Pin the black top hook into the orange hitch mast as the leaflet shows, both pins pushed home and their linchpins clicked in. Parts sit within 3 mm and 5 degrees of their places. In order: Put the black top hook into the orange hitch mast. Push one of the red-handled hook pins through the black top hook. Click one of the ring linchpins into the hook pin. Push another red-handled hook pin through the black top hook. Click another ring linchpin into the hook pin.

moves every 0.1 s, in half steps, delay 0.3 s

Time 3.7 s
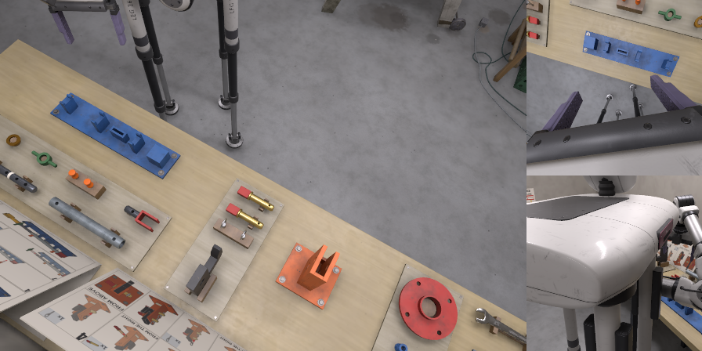C567 R412671397507597475400508501110e362663472

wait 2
B500503499
B501506498
B501509497
B502512496
B502515495
B502518494
B502520493
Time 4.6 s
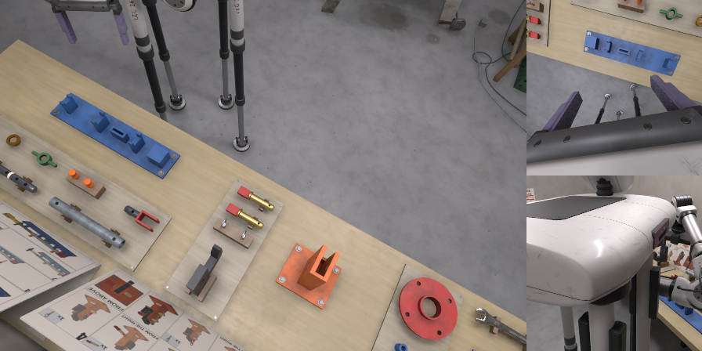C567 R414671398507597475400508502110e364663473

B503523492
B503526491
B504528491
B504530490
B504532489
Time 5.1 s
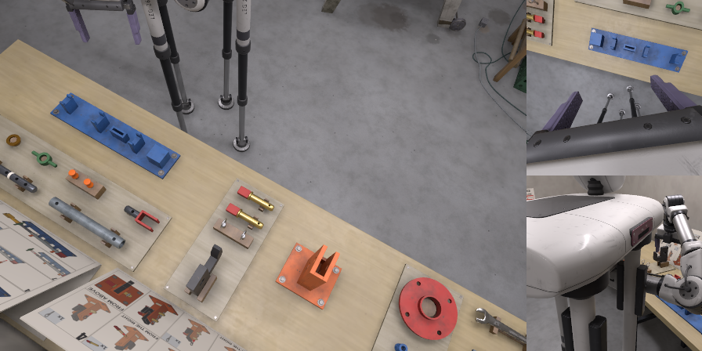C567 R421671399507597475400508504110e373663475

B504535488
B505537487
B505539487
B505540486
B505542486
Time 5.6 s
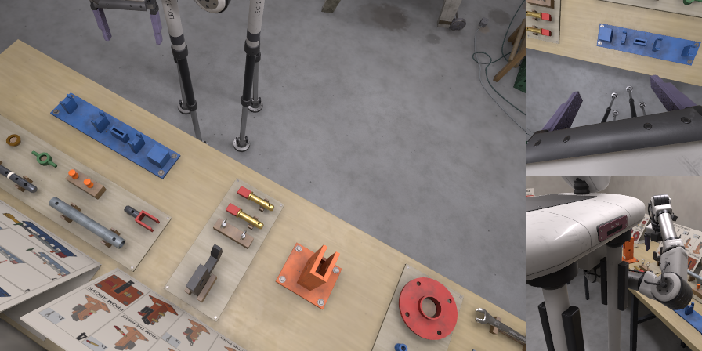C567 R432671401506597475401508507110e387663479

B506543485
B506544485
B506545485
B506546485
B506547484
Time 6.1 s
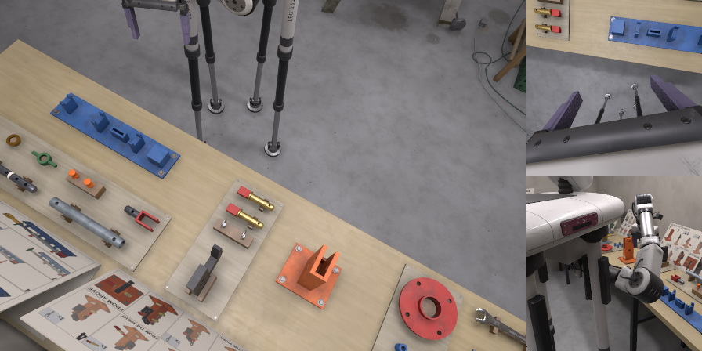C567 R448671402504597475401508513110e407663483

B506547484
B506547484
B506547484
B507547484
B507547484
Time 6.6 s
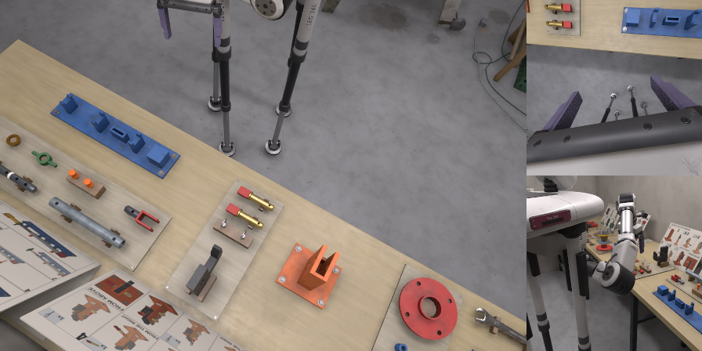C567 R468671403503597474402508519110e430663486

B506546484
B506545484
B506545485
B506544485
B505542486
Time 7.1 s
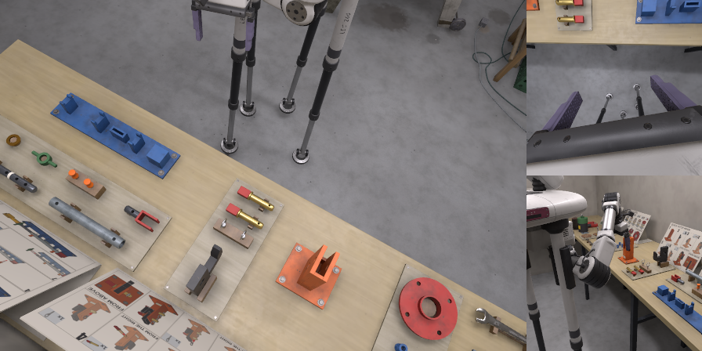C567 R486671402501597474403508524110e453663487

B505540486
B505539487
B505538487
B505536488
B504534488
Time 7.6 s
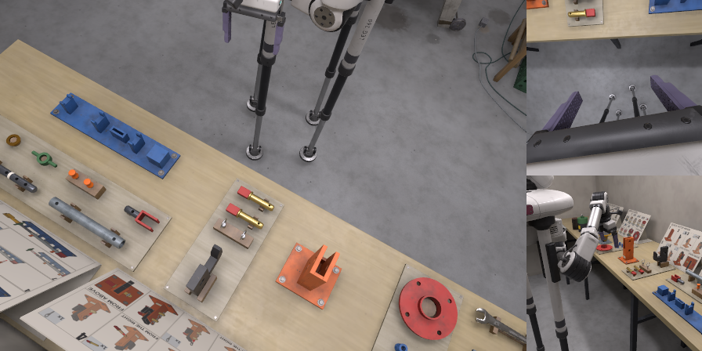C567 R502671401500597474405508530110e474663488

B504531489
B503529490
B503526491
B503524492
B503521493
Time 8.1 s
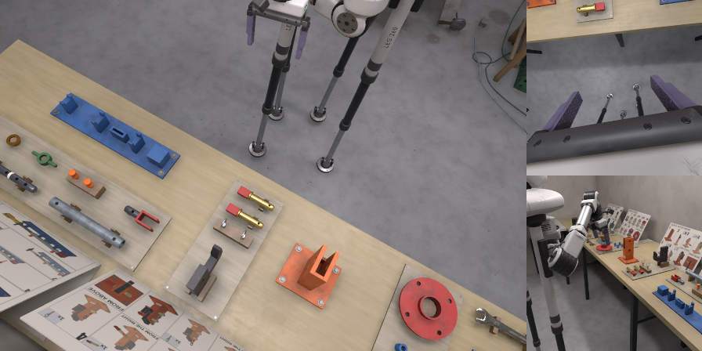C567 R515671400499597474406508534110e491663487

B502519494
B502516495
B502513496
B501510496
B501507497
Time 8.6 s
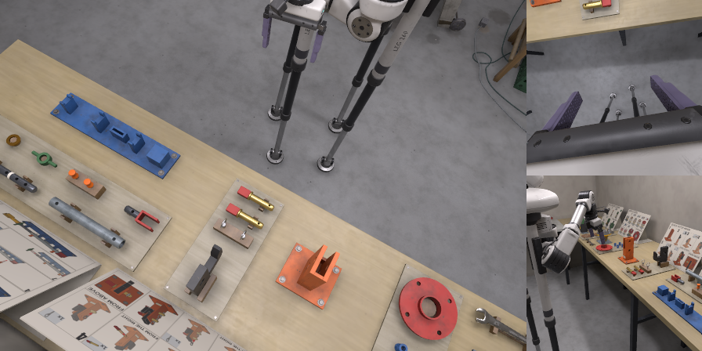C567 R524671398498597474407508536110e503663486

hold
B500501500
hold
hold
hold
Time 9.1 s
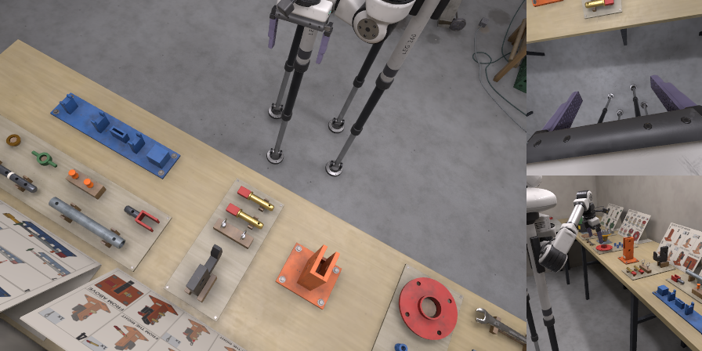C567 R526671398498597474407508537110e507663486

hold
R491504479e503480499
R482508459499502502500e506458496
R468512432499502504500e508434486
R459516411496502505500e494444461
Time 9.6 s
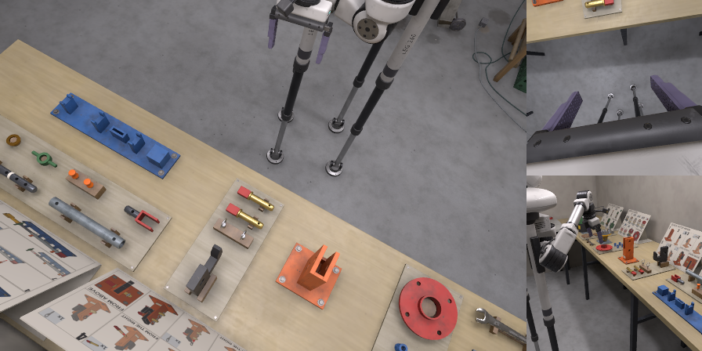C567 R526671398498597474407508537110e507663486

R453518398496502505500
R453520394496504505460
R451522393494504504460
R453522394494504504460
R453522394496504505460
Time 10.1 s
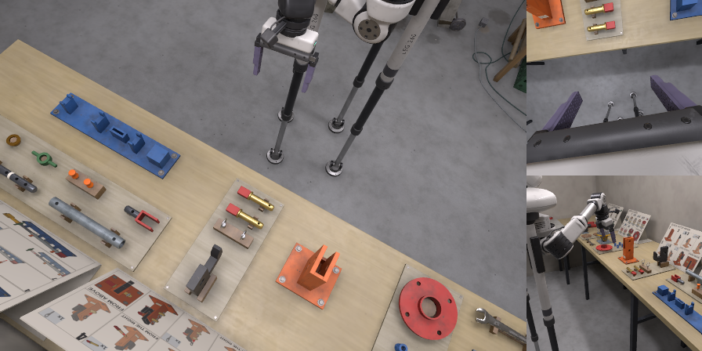C567 R517675377495596473408506539110e506651478

R452524391495504507462
R451526393
R453526394494502504500
R453526394493504506500
R453526394
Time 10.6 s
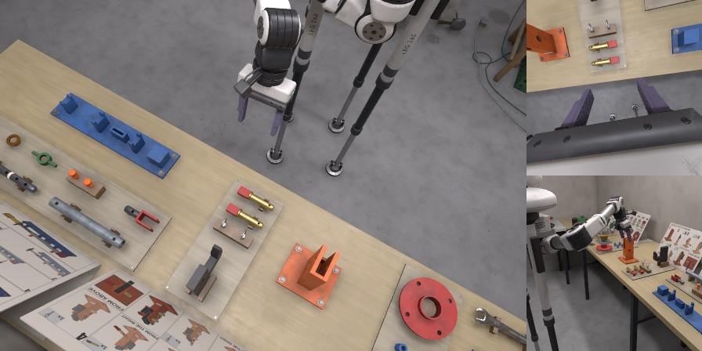C567 R506680352491595471409504541070e499649456

R453526394496504505500
R453528394496504505500
R453530394493504506500
R452530396493504506500
R454530397494504504500
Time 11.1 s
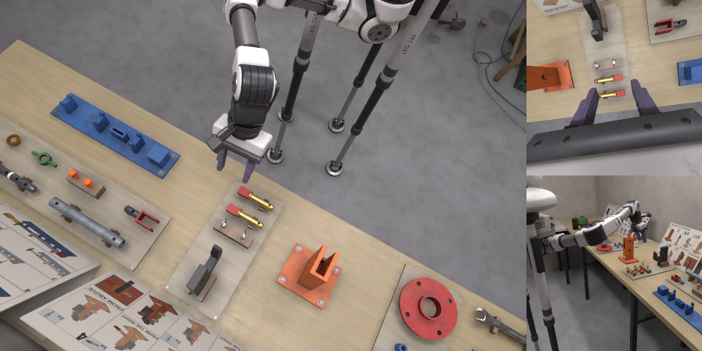C567 R492688322487594468410502544052e497651432

R454532397494504504500
R455532399496506505500
R459530407496506505500
R470524426
R478518451497502503500
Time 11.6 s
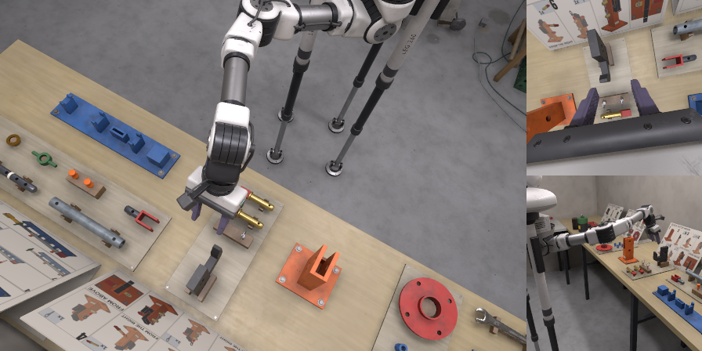C567 R479696295482592465412501547052e502656407

R489510474
hold
hold
hold
R520504493497500501500
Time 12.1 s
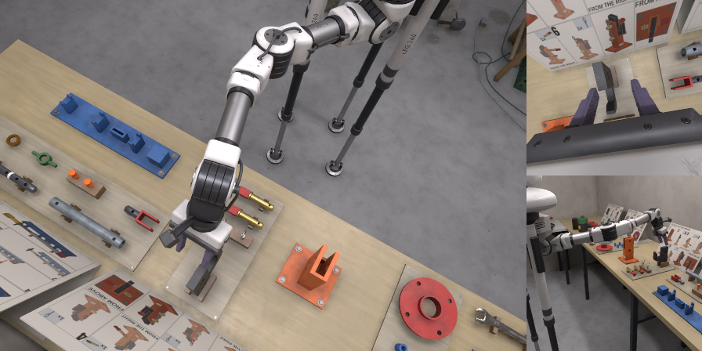C567 R473700282479591464413500550052e511660389

R533512487497498501500
R529530481
R513544477500498500500
R502548477
R496540483
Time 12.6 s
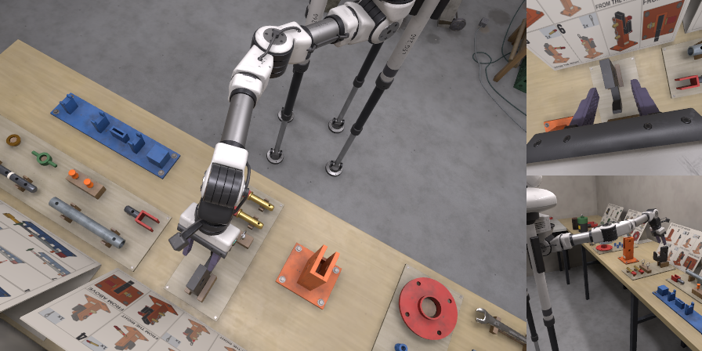C567 R477702280479590462413500549052e510661389

R494532489
R494526489
R495516492
hold
hold
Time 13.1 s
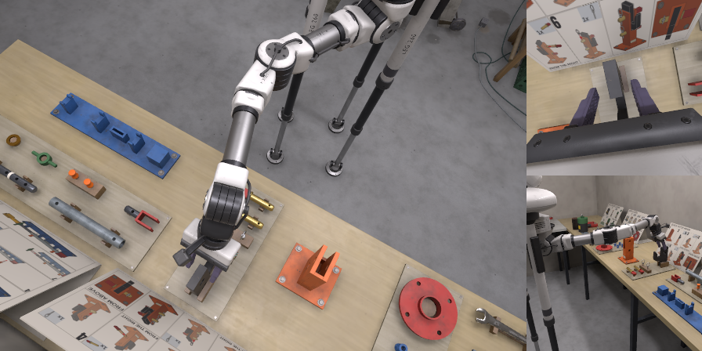C567 R478713275480590462412500548052e512666385

R501498503500500500460
R500500500500500500460
R500500500500500500460
hold
R500500500500500500460
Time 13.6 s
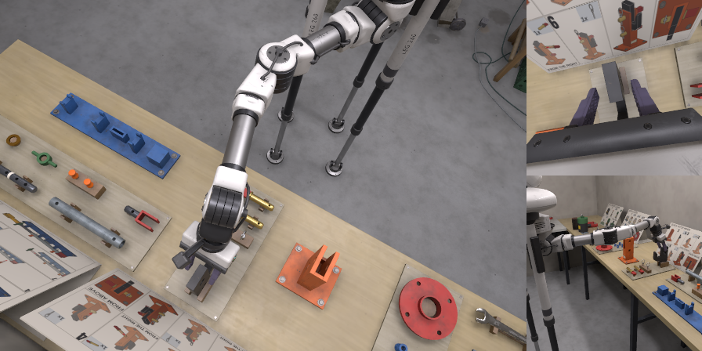C567 R477714275479590462412500548052e513667384

R500500500500500500472
hold
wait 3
R500482500
R500460500
R502432501
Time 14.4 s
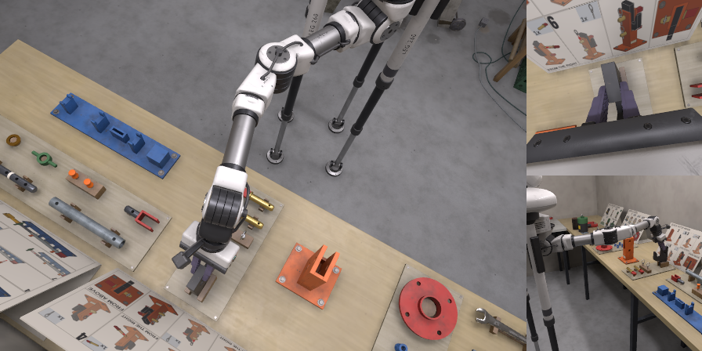C567 R477714275479590462412500548020e513667384

R508406501
R525392507
R542392508
R553396508
R558400510
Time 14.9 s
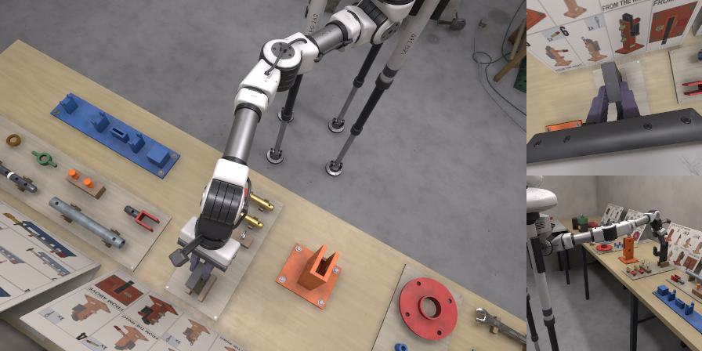C567 R478702274480591463412500548020e515663382

R567400511
R570404512
R580412514496500499500
R589424515497500497500
R594438517497500497500
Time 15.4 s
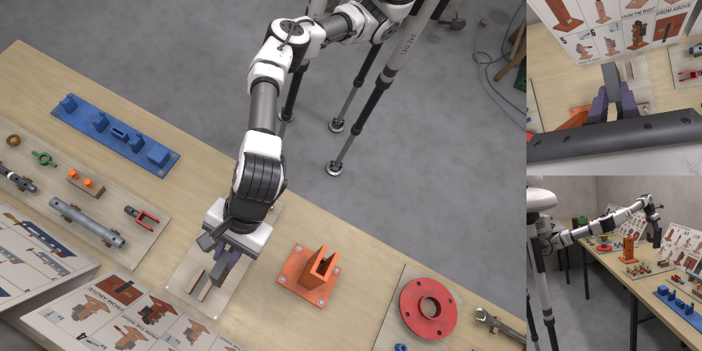C567 R493679276480591463412500548020e517650385

R602448518495500496500e499482513
R605458521495500496500e495500507
R605462521496500494500
R600470519496500494500
R592474516495500496500
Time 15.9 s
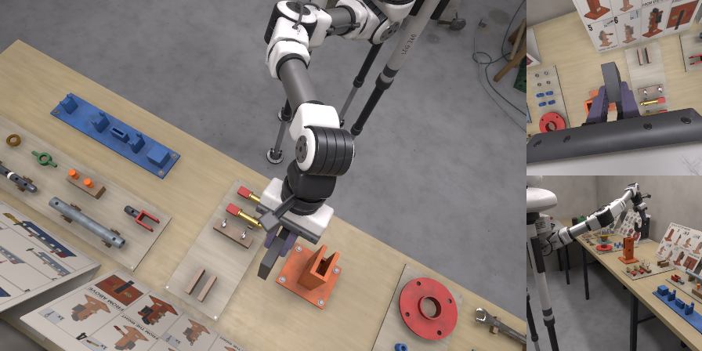C567 R517664280482591462413503548020e519641388

R576488514
R562500511497500497500
R548510510
R537508510
R521500508
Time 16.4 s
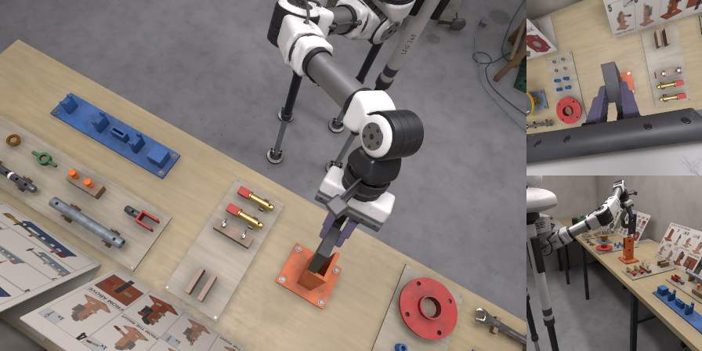C567 R540661284485590460413507548020e520639388

hold
hold
hold
hold
hold
R502486505
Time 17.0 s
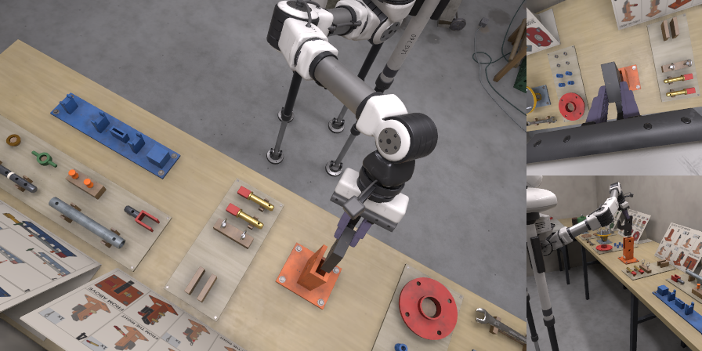C567 R546664285486590460413508548020e519640387

hold
R502486505
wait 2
R500500506496500500500
R497512507
R495518507
R499514504
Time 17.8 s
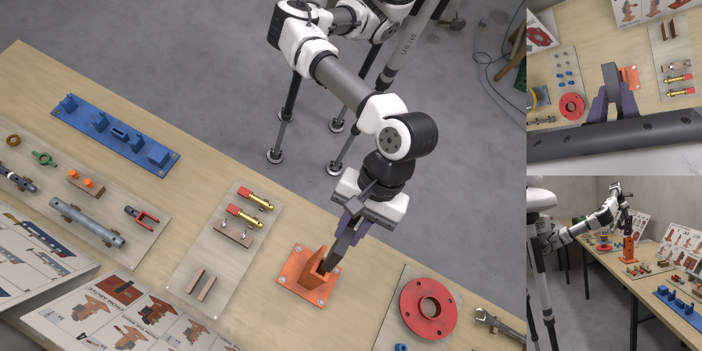C567 R546664285486590460413508548020e519640387

R500510504
R500502504
R495494507
R495490509
R495490509499500502500
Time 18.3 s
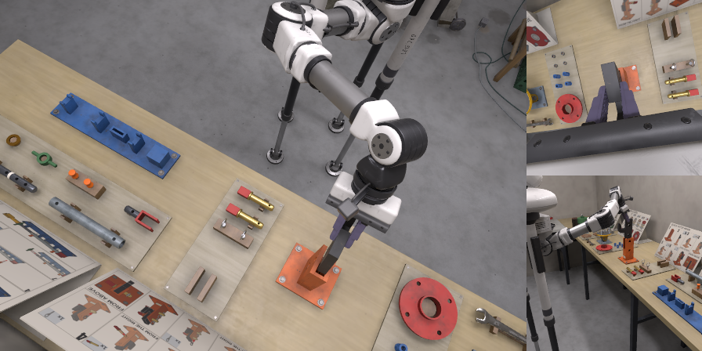C567 R545670286486590458413509548020e517643389

R498492506502500505500
R506500500505500510500
R514510497506500513500
R512522496502500511500
R507532498499500508500
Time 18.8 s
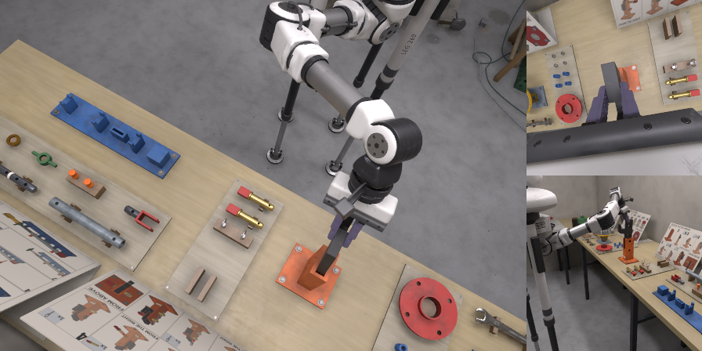C567 R545671286487590458413510548020e516643390

R504548500495500507500
R504560500496500505500
R503566499499500504500
R501562498
R500552500500500500500
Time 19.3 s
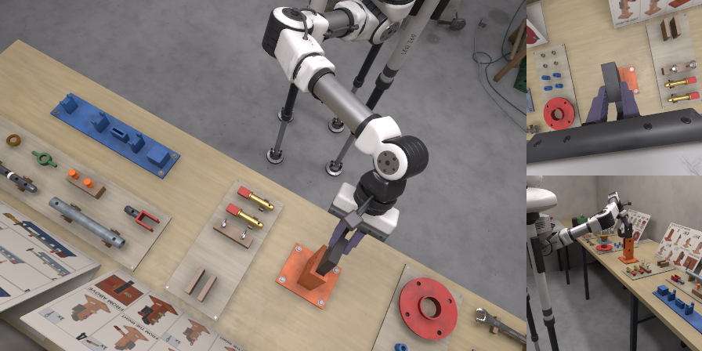C567 R547681284479589459412502548020e517645387

R500538500503500499500
R500524500503500497500
R500512500
R501500503500500500500
R501494503500500500500
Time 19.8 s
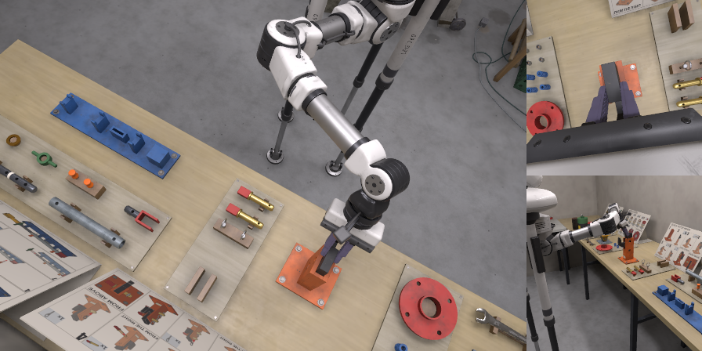C567 R547698283479589460412500548020e515652386

hold
hold
R500502500500500500522
hold
hold
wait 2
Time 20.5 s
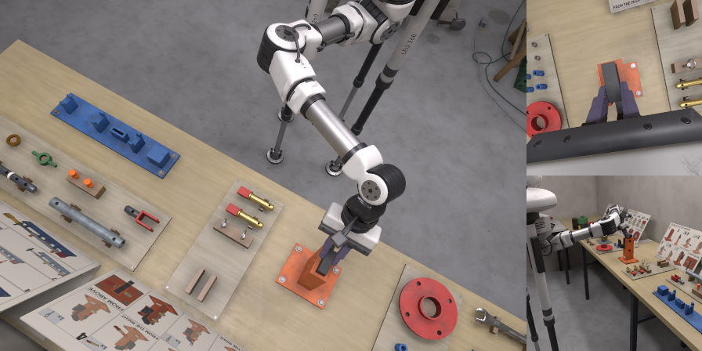C567 R547701283479590461412500548020e515654385

hold
hold
hold
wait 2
R500504500
hold
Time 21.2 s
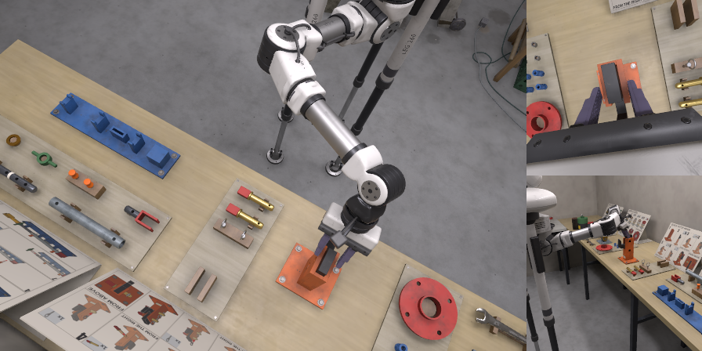C567 R547701283479590461412501548042e515654385

R499502497
hold
hold
R501480503500496500500
R500462506500492500500
R491452518500482500500e484492524
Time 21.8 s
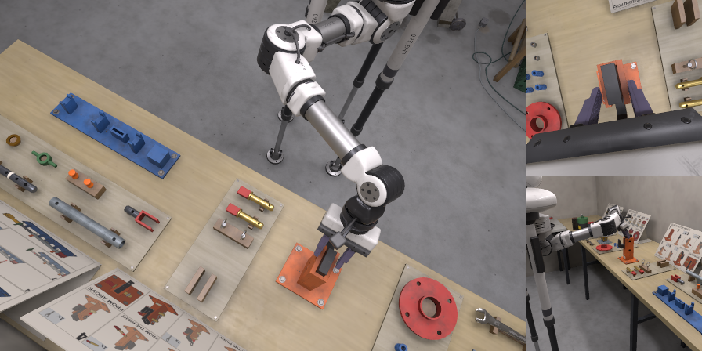C567 R547702283479590461412500548042e515654385

R478460528500474500500
R463480539498468499500
R455500545498464499500
R452510548499462497500
R452510548499462497500
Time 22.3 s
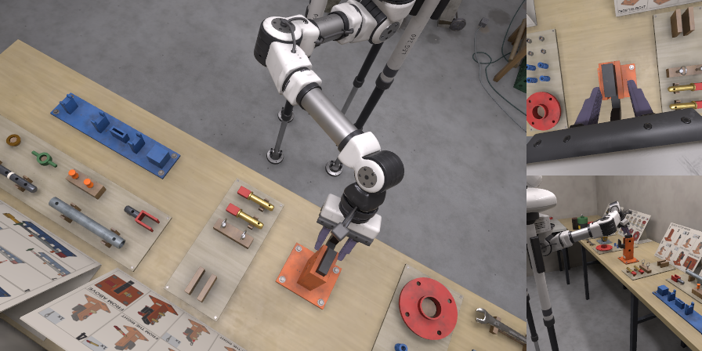C567 R545693286484590459407500537042e512653389

R453514548498462499500
R454518547498462499500
R454524547498462499500
R454530547500464500500
R456536547500464500500
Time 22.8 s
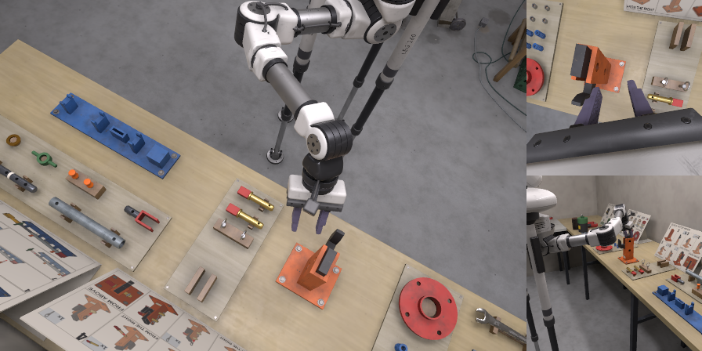C567 R533695299500589454400502504042e501660408

R459542546498462499500
R457548545498462499500
R457554545500462500500
R459558546500462500500
R459558544498462499500
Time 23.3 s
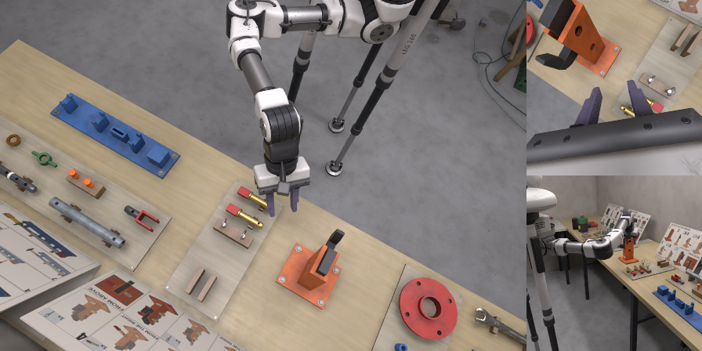C567 R522703311516588455404502471042e495672423

R459558544498462499500
R459558546500462500500
R459558546500462500500
R459558546498462499500
R459556546498464499500
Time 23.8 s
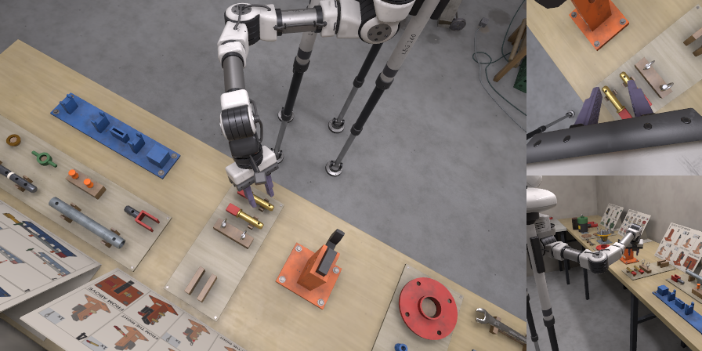C567 R511717322531587462420502440042e494685433

R460552542500466500500
R467542535500472500500
R478530524500480500500
R489516513500490500500
hold
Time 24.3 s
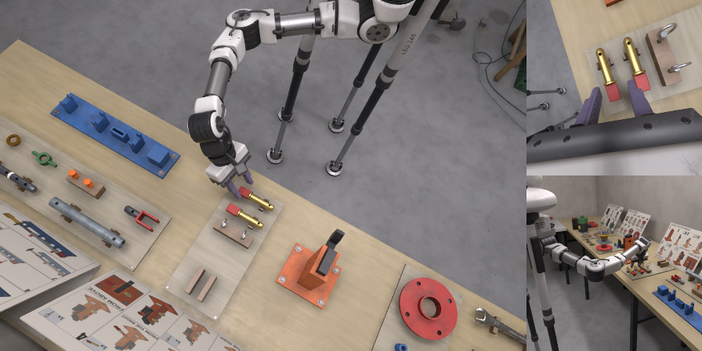C567 R500732334542587473444501417042e495694438

hold
hold
R510510497502500501500
R517522494
R518528492
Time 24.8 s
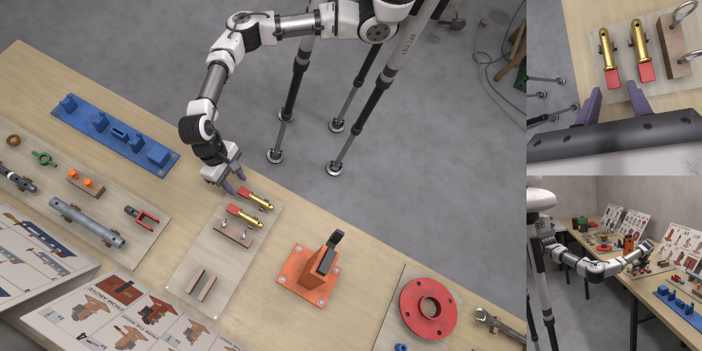C567 R497736338545586477452501412042e495696438

R516528493502500501500
R514524492
R513522494
R508514497
hold
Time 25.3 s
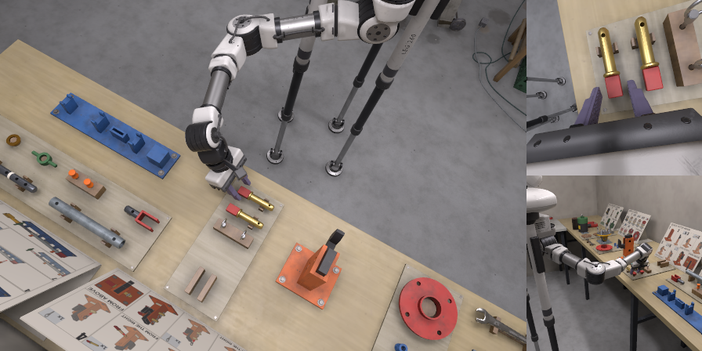C567 R501742336544587478452502412042e496698437

hold
R500500500500500500460
R500500500500500500460
R500500500500500500460
hold
R500500500500500500471
hold
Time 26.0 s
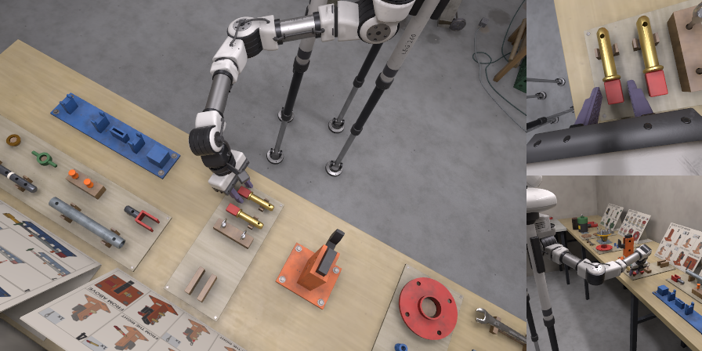C567 R502744335544587478452502412037e496699436

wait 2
R500480500
R500458500
R501430498
R504416491
R511420466498500499500
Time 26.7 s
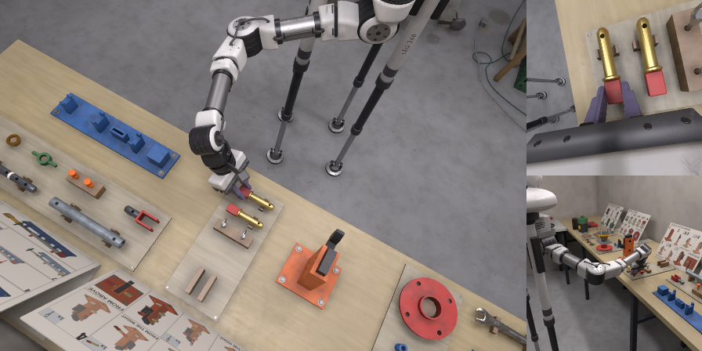C567 R502742335544587478452502412024e496699436

R523442440
R532474418498500499500
R535496404
R536510400
R536512402497502501500
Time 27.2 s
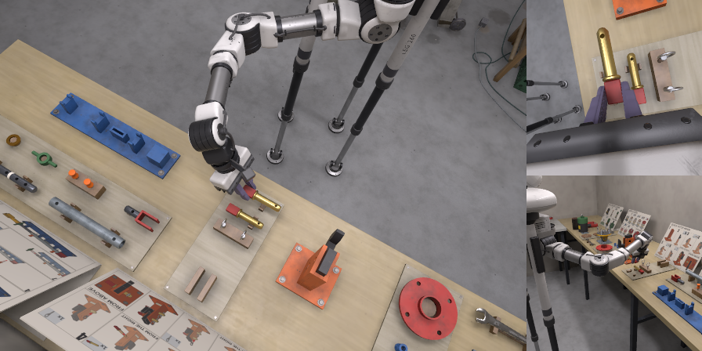C567 R505725327544587478452502412024e495689430

R532512416496502500500
R528512434
R523510451
R518508464
R512504481
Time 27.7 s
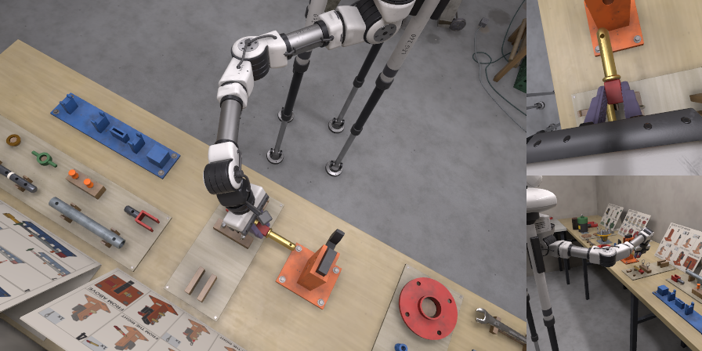C567 R513727305544587477452501412024e500687407

hold
R500498500
hold
R501498498
R510496497500498500500
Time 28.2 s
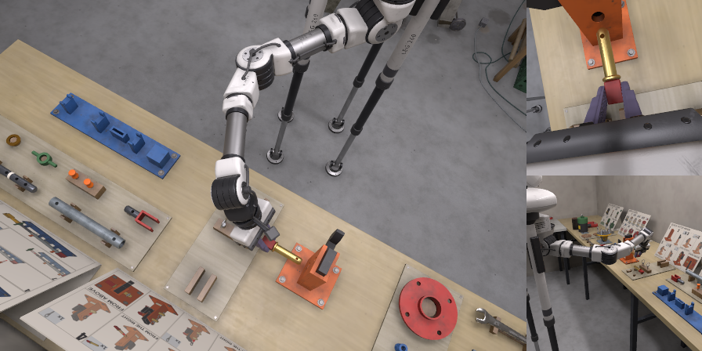C567 R517729296543587476451500413024e503687400

R517492494
R521492489
R524496488500500500500
R530498484
R538498480
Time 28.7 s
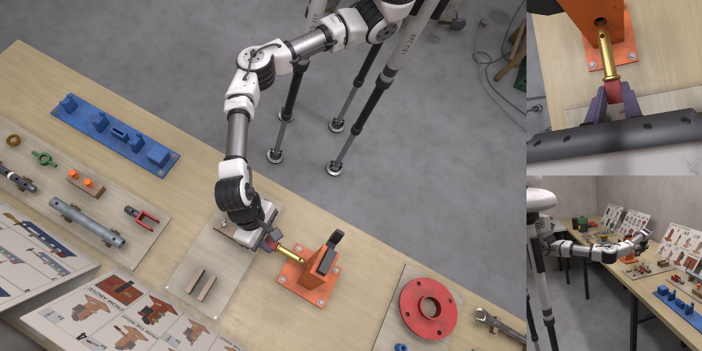C567 R520728295543587476452500412024e504687399

R544498476
R549498474
R549498474
R541498477
R530498484
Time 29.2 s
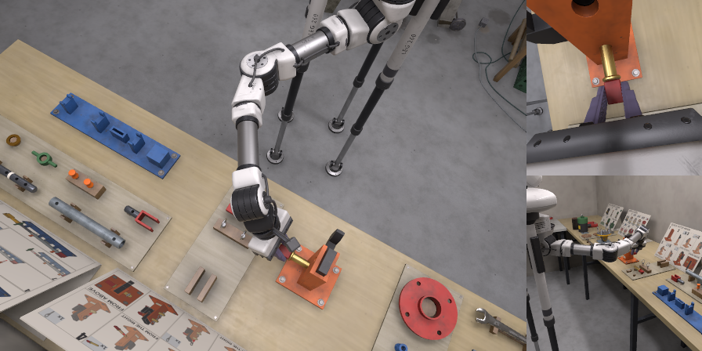C567 R529728290543587477452500412024e506686395

R521498489
R513498494
hold
hold
R503498497500500500524
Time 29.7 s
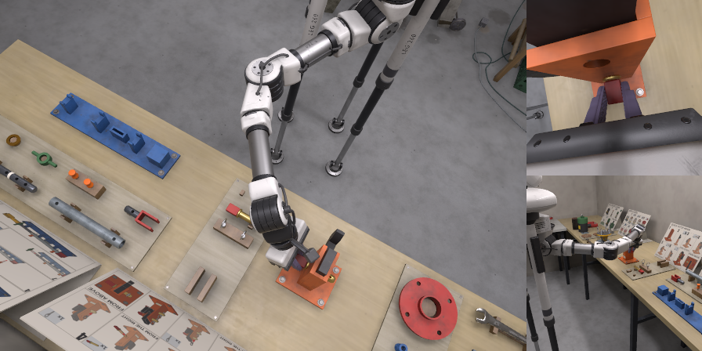C567 R537728286543587477452500412024e509686389

hold
hold
hold
hold
hold
hold
